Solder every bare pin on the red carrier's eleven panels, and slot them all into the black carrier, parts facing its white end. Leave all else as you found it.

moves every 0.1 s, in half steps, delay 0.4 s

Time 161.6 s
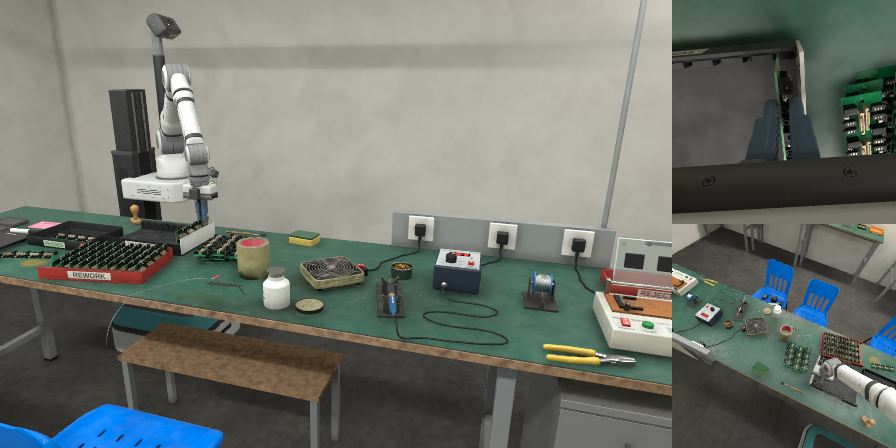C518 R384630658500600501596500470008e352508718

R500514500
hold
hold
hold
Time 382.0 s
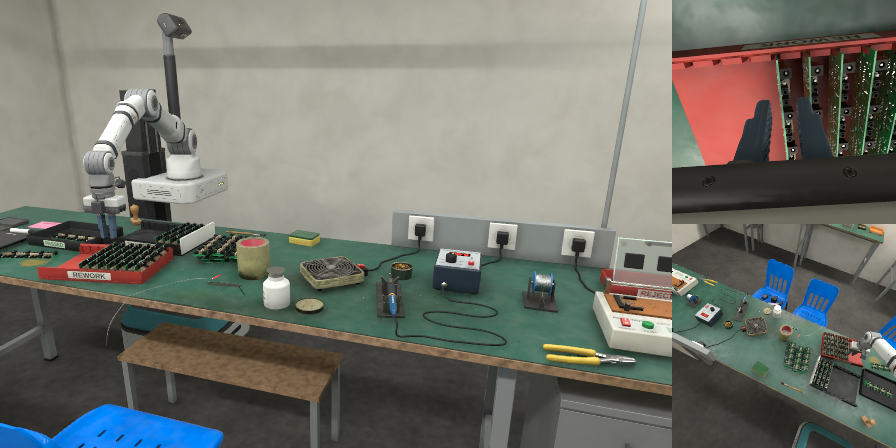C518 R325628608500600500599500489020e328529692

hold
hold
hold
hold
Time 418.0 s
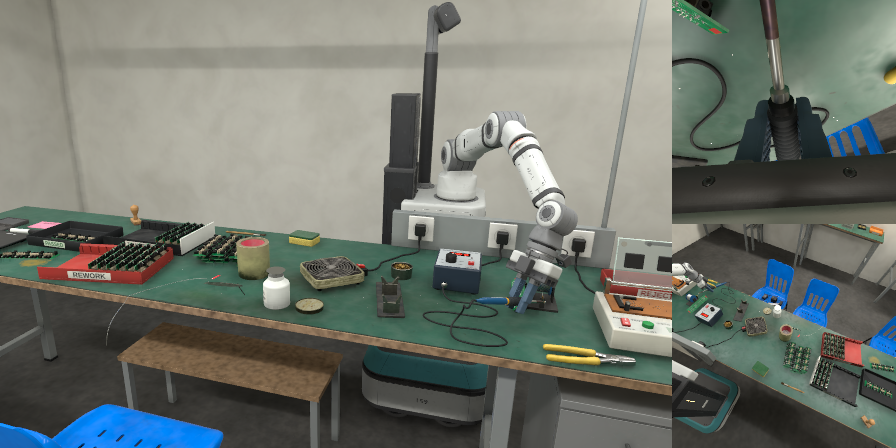C518 R607637505461589478548500412019e623541600

R497542572500466500500
R510542546502478501500
R513530512
R512520495
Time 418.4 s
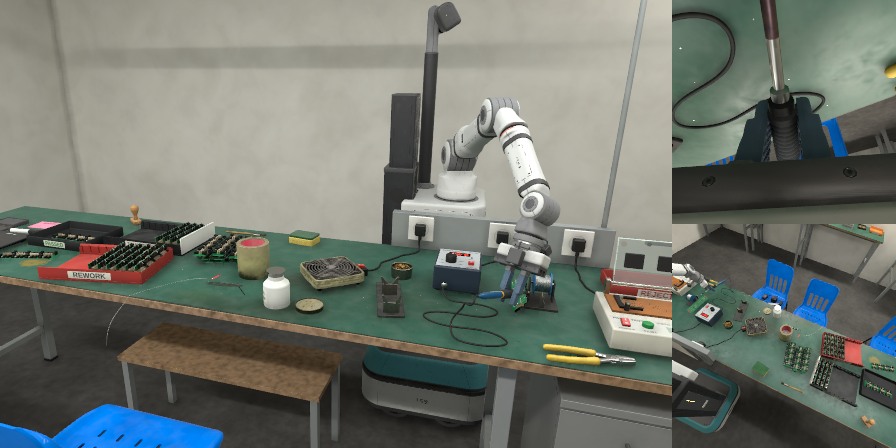C518 R602633507467589468569500427019e618530604

R507514496
hold
hold
R501500498
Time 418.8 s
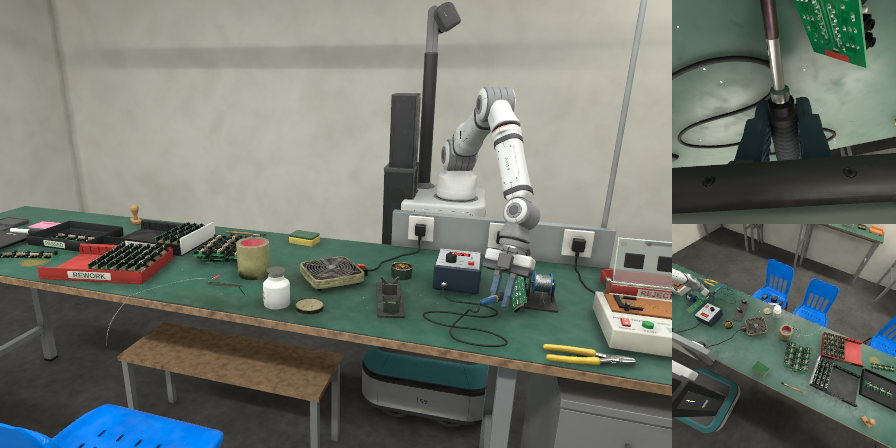C518 R602641517472589463580500440019e617525607

hold
hold
hold
hold
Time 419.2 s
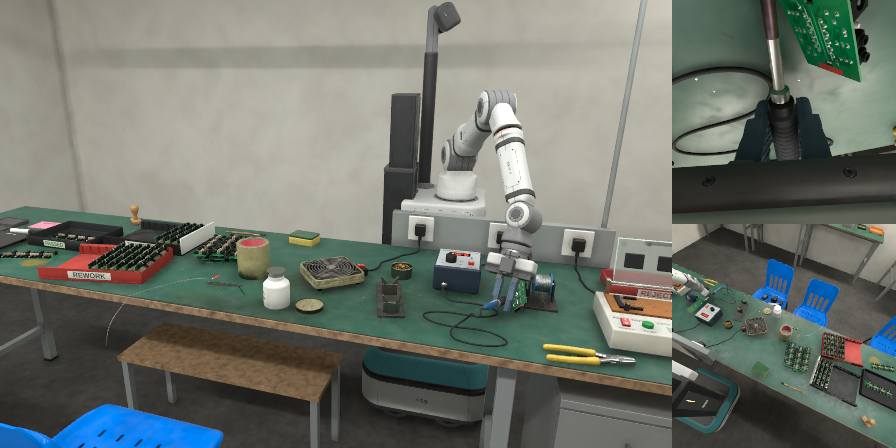C518 R603642517472589464580500440019e617527606

hold
hold
hold
hold
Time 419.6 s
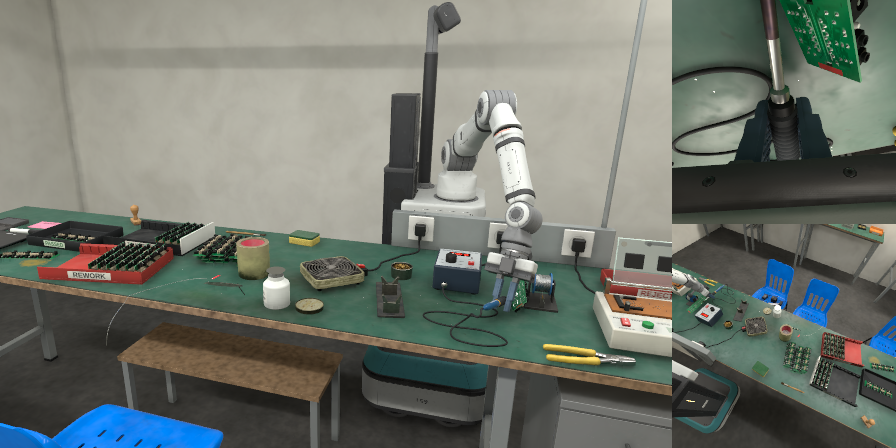C518 R603642517472589464580500440019e617527606

hold
hold
hold
hold
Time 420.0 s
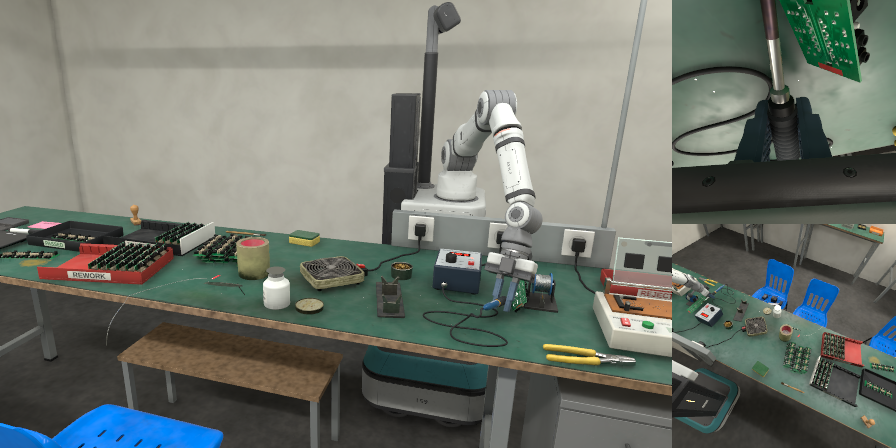C518 R603642517472589464580500440019e617527606

hold
hold
hold
hold
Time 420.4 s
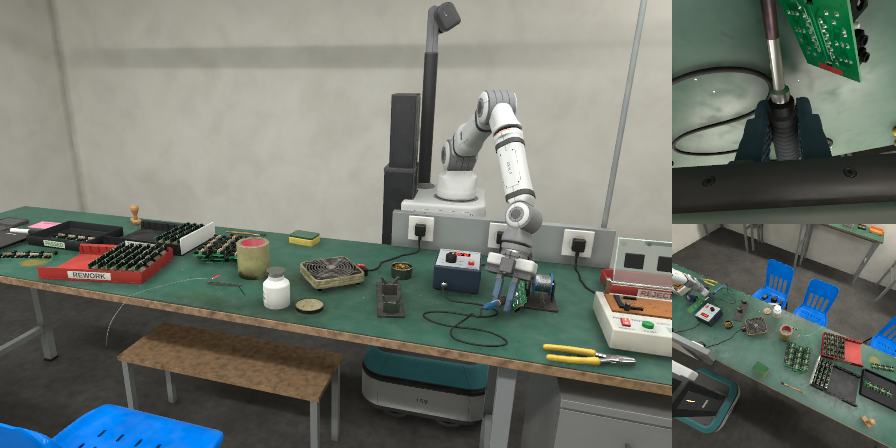C518 R603642517472589464580500440019e617527606

hold
hold
hold
hold
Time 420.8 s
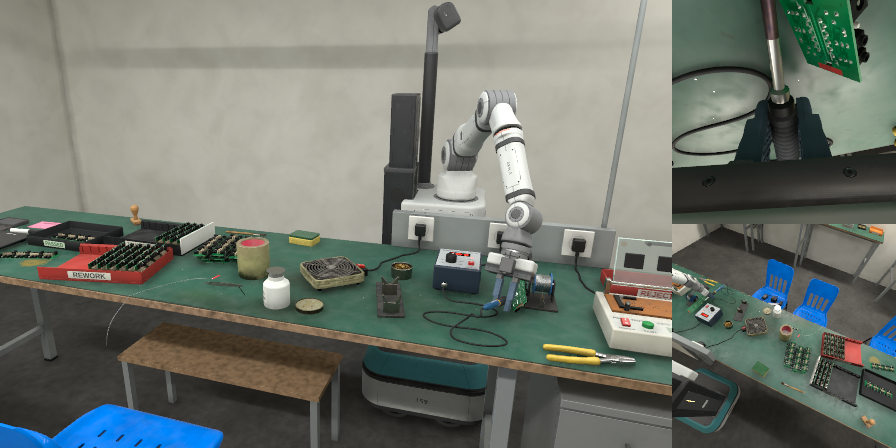C518 R603642517472589464580500440019e617527606

hold
hold
hold
hold
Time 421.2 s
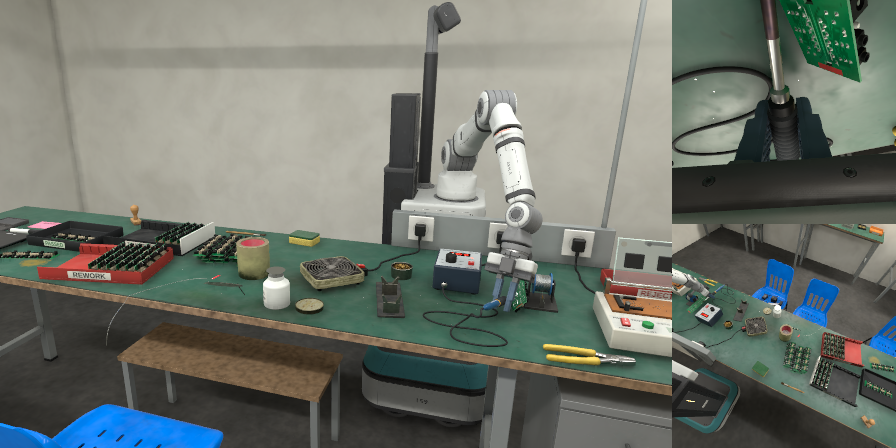C518 R603642517472589464580500440019e617527606

hold
hold
R500498500
R493488509500496500500
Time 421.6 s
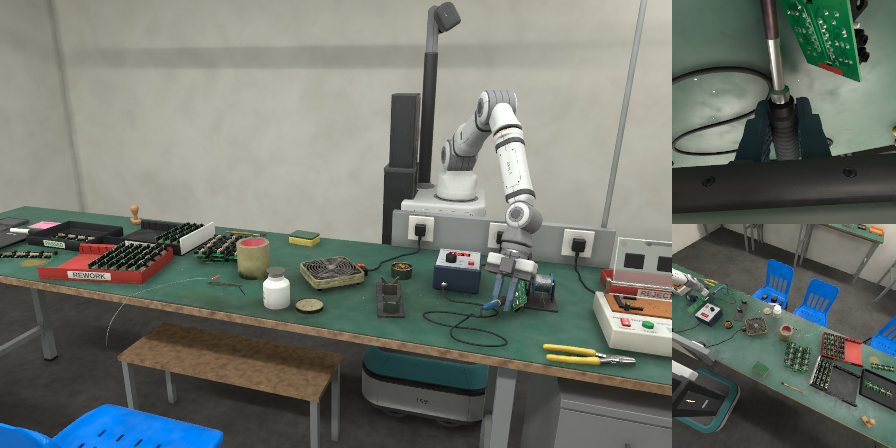C518 R603642517472589464580500440019e617527606

R490480520505490497500
R495486534512482493500
R503500540517476490500
R508508546519472491500
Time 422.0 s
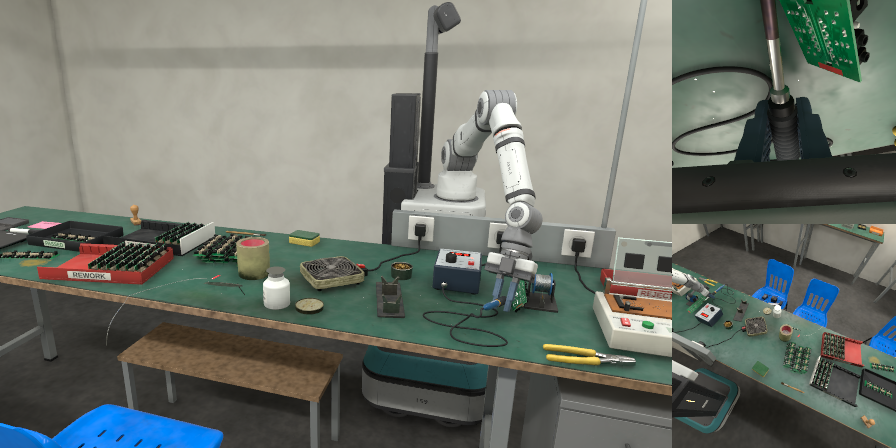C518 R603642517472589464580500440019e617527606

R508508546520472489500
R509508542520472489500
R508508538517474490500
R504504524510484494500
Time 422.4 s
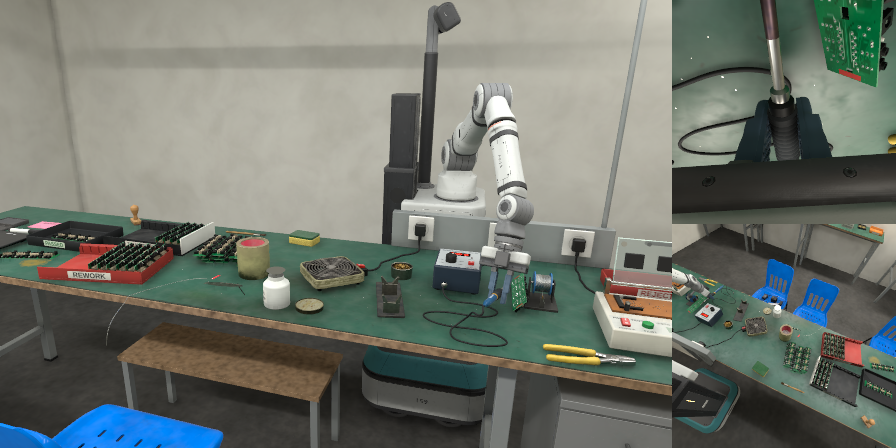C518 R603640523480593468587501450019e614522609

hold
hold
hold
hold
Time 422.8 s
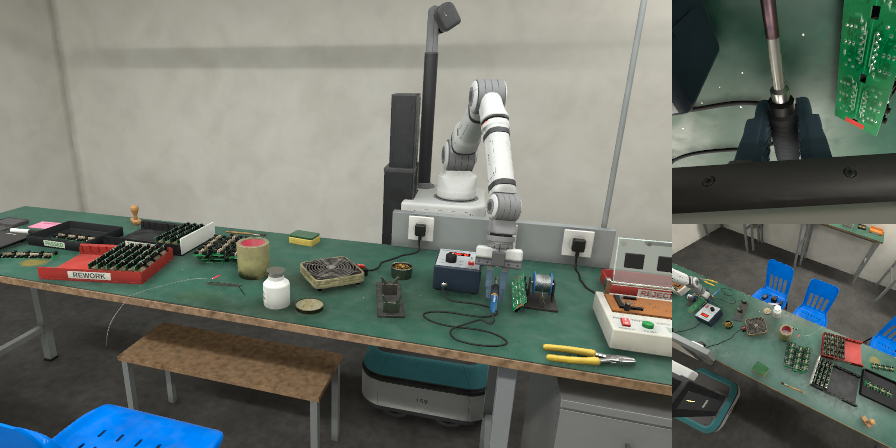C518 R604642532493597478595500468019e611519611

hold
hold
hold
hold
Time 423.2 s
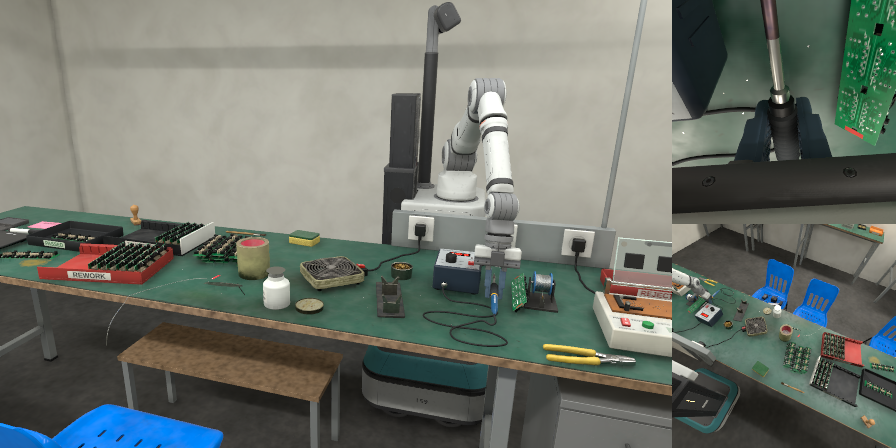C518 R604642533495598480596499471019e611519611

hold
hold
hold
hold
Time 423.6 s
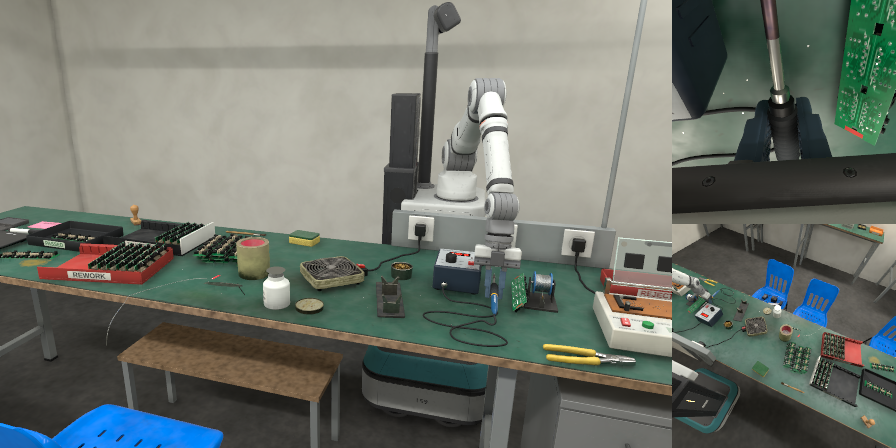C518 R604642533494598480596499471019e611519611

hold
hold
hold
hold
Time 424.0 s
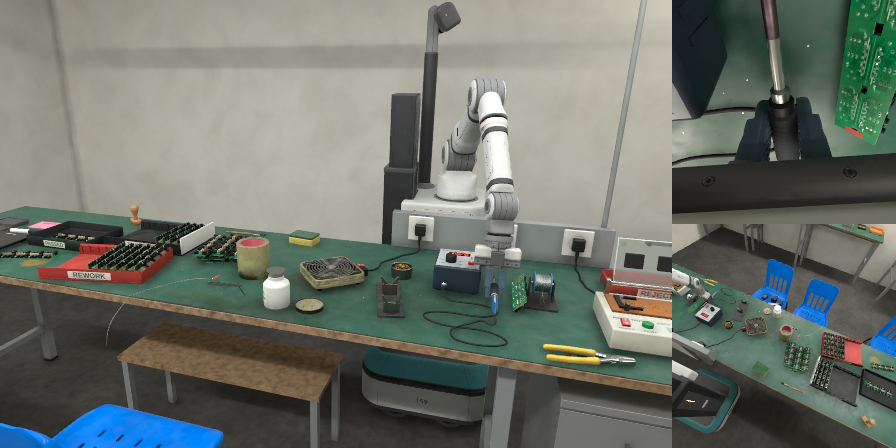C518 R604642533494598480596499471019e611519611

hold
hold
hold
hold
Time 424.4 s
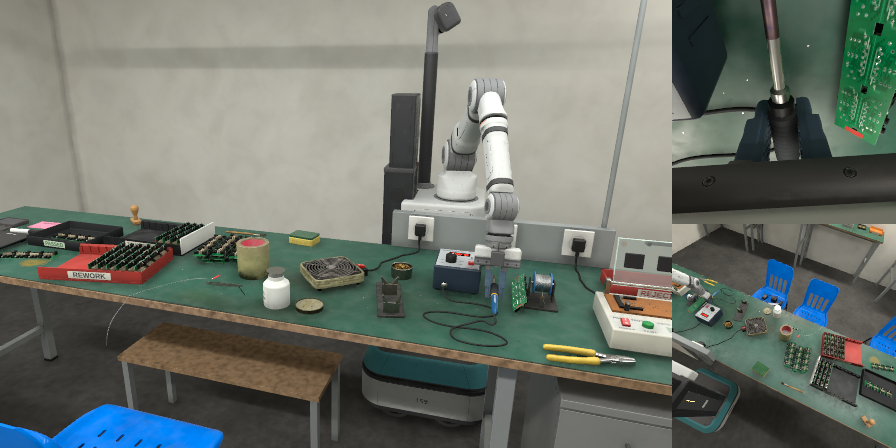C518 R604642533494598480596499471019e611519611

hold
hold
hold
hold
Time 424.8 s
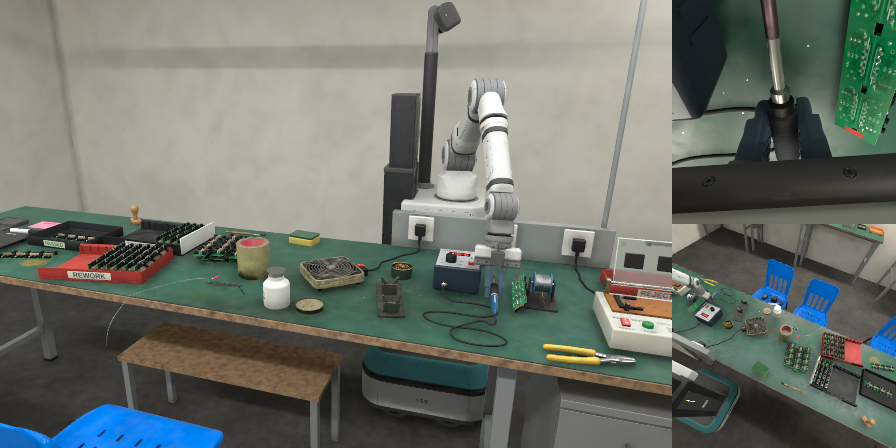C518 R604642533494598480596499471019e611519611

hold
hold
R496470493
R492436483501500502500
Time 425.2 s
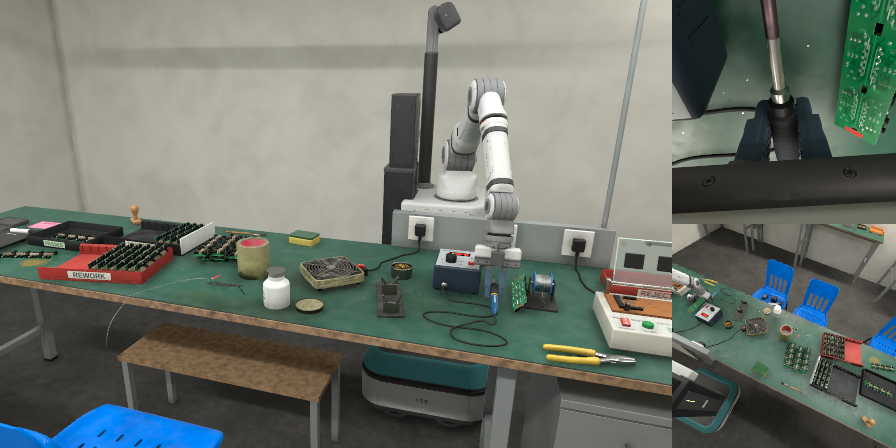C518 R604642533494598480596499471019e611519611

R482412476
R469412477500498500500
R436436484500494500500
R407464493500490500500
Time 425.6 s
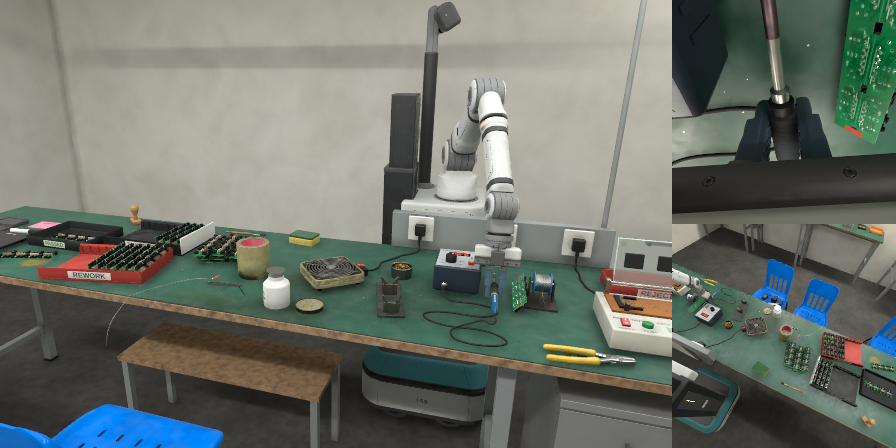C518 R604640533494598480596499471019e610518611

R393486497500490500500
R390494499499490502500
R390498501499488502500
R389500503499488502500
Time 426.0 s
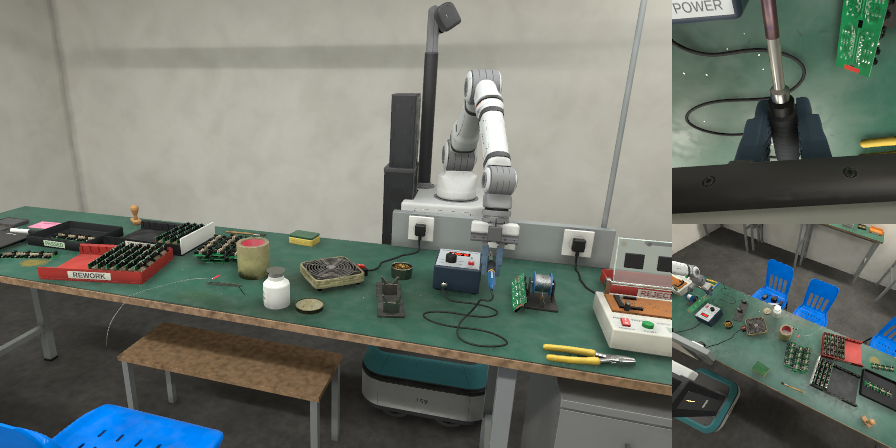C518 R597623528494598480596500473019e607513616

R390508507499490502500
R393516512499490502500
R396528517499488502500
R402536518498490499500
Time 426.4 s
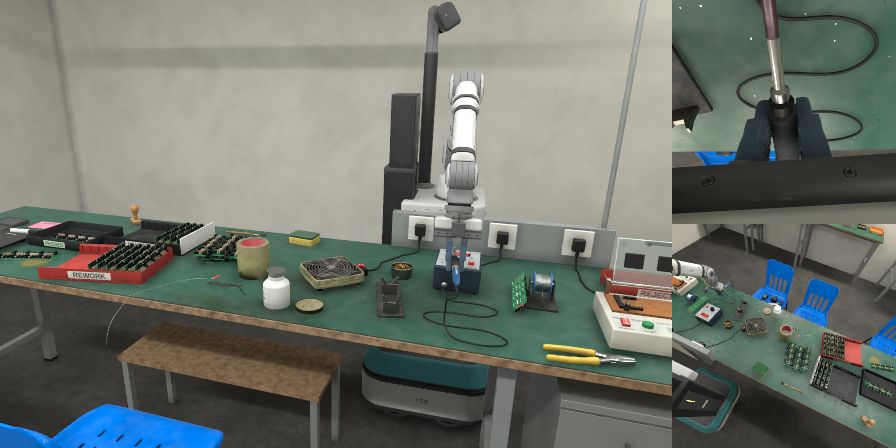C518 R574621527496598480598500481019e595515616

R425546517498492499500
R449554511499494502500
R476554504
R494548500
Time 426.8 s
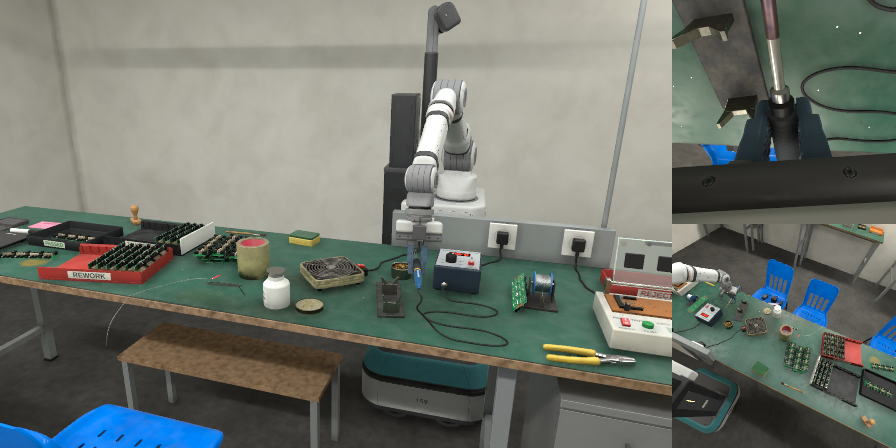C518 R551625529497598479599501489019e583521616

R500536500
R500524500
R502512501
R502504501
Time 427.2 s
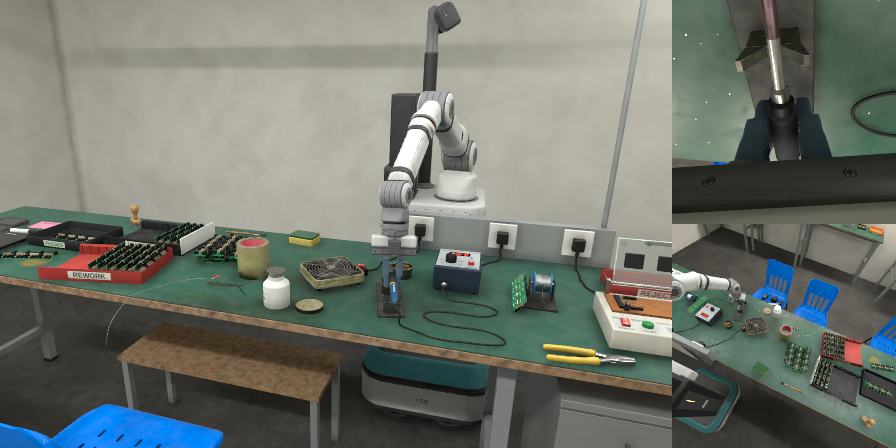C518 R539636532498598479600501494019e575529615

hold
hold
hold
R500498500
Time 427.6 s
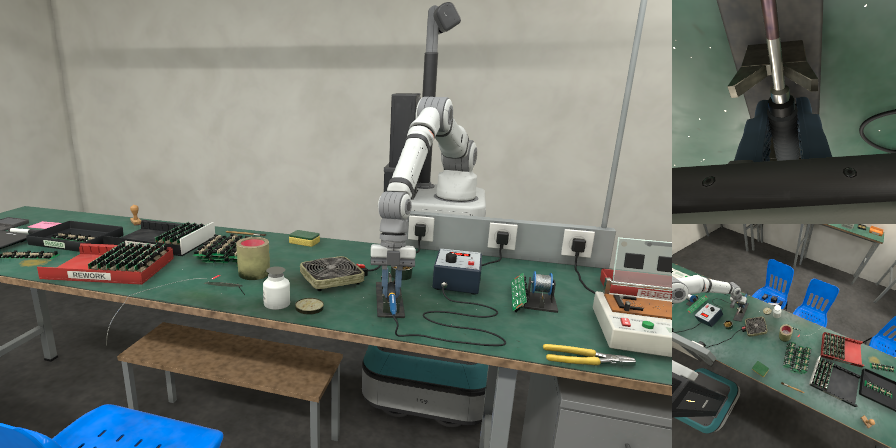C518 R539642532498598479600501494019e574532613

hold
hold
hold
hold
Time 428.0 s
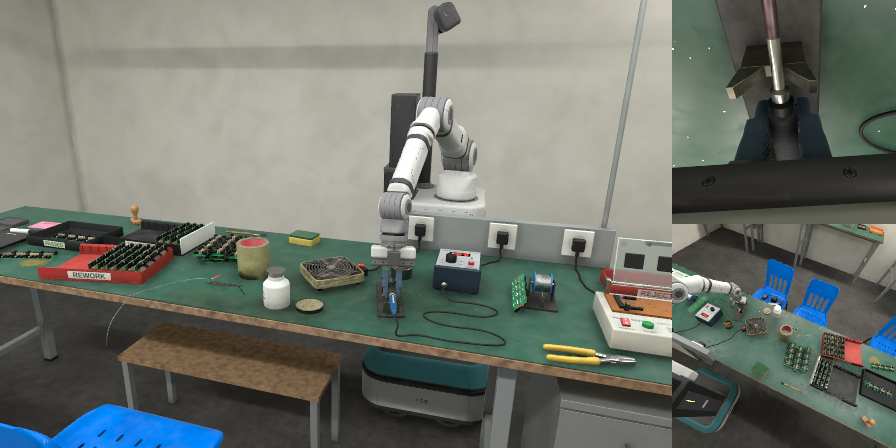C518 R539642532498598479600501494019e574532613

hold
hold
R500500500500500500515
hold
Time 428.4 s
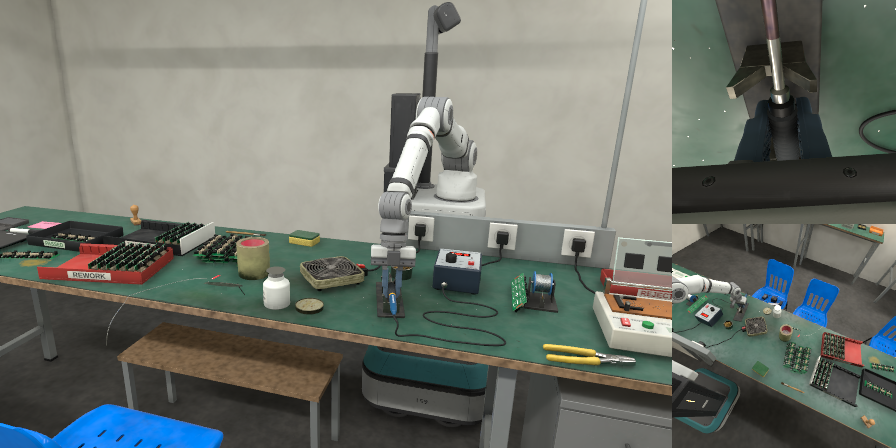C518 R539642532498598479600501494019e574532613

hold
hold
hold
hold
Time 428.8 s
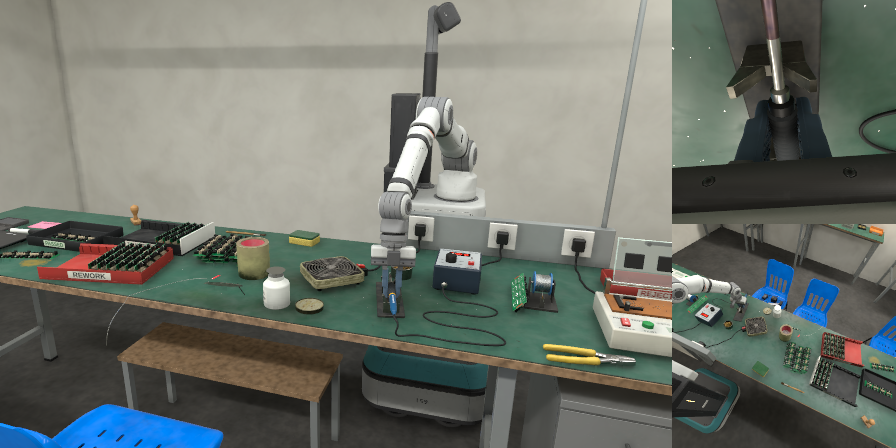C518 R539642532498598479600501494019e574532613

R501486502
R502458509
R512434516
R534426520501502504500
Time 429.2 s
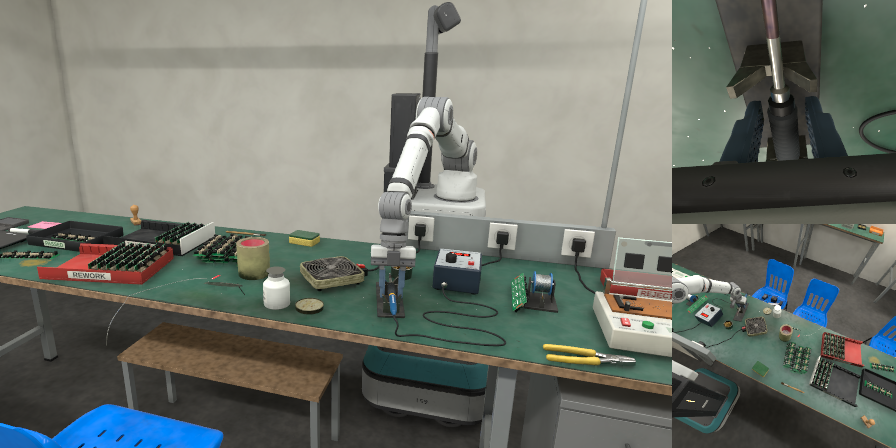C518 R539642532498598479600501494034e574532613

R561432521504504507490
R582446519508506510500
R593460517507506512500
R597468516507506512500
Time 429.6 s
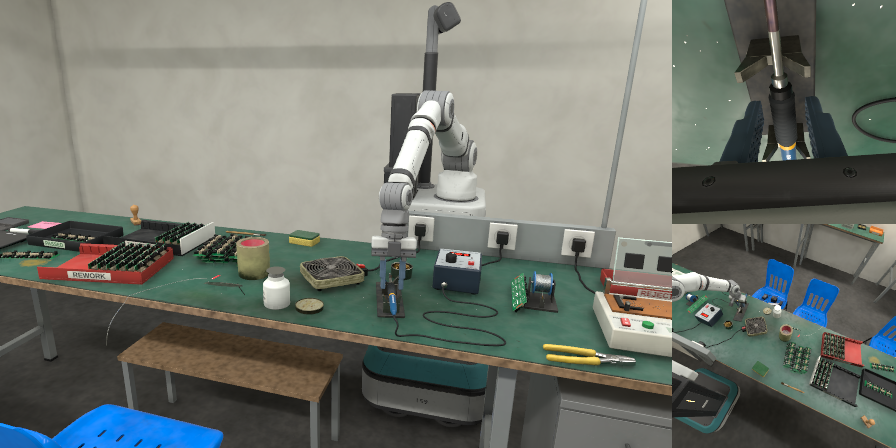C518 R539634533498598478600501494034e576526616

R599474517509506513500
R600482519510508515500
R600488519510508515500
R602494520510510515500
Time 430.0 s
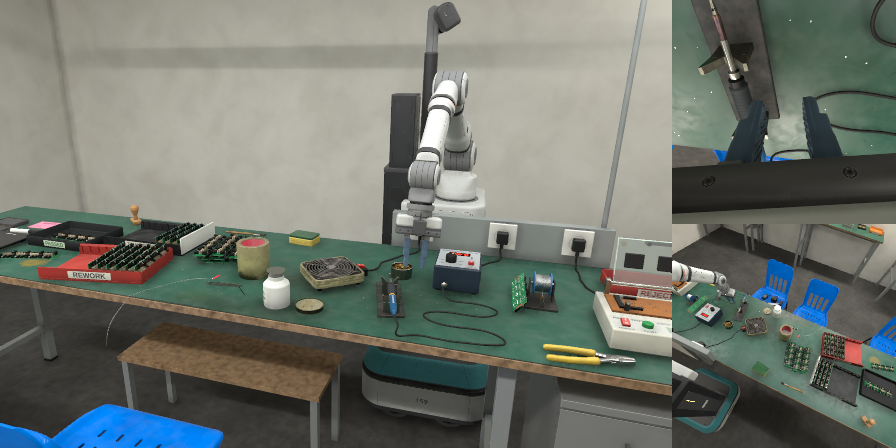C518 R555622538489598482599509490025e588513621

R600500519510510515500
R602504520510510515500
R602502522512510516500
R602502522512512516500
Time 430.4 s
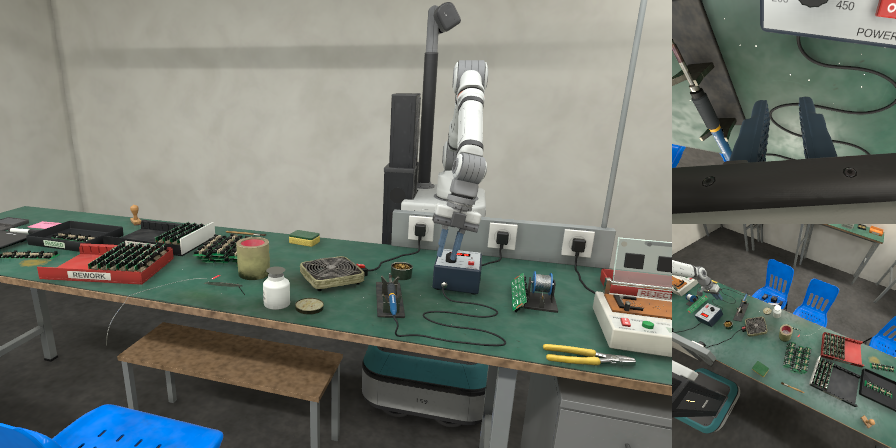C518 R576618542478597489597521486024e602506622

R602502522510512515500
R600502521510510515500
R600504521512510516500
R600506521512510516500
